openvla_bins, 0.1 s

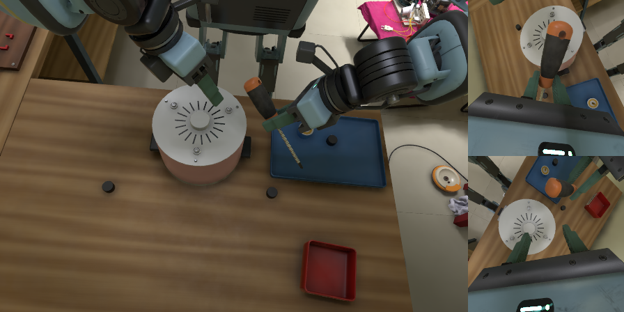R -54 -117 517, 35 38 86, 64 57 -52, 64. L 76 -67 574, -64 24 73, 51 -56 65, 26. Base. Camera 730, 7 -40 -92

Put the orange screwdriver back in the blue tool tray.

126 129 137 121 107 106 149 134 130 133 115 137 141 29 128 128 128
